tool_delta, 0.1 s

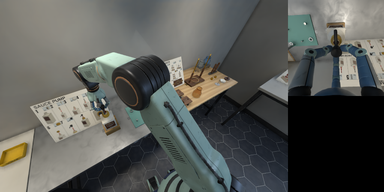R -261 523 392, 0 100 0, -100 0 5, 23, tips 0 -19 146, 18 10 146, -16 10 145. Base. Camera 795, 0 74 68, 100 0 0

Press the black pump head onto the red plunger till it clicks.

R500500513501500500485t500522489i473483482m524485484 B500500500
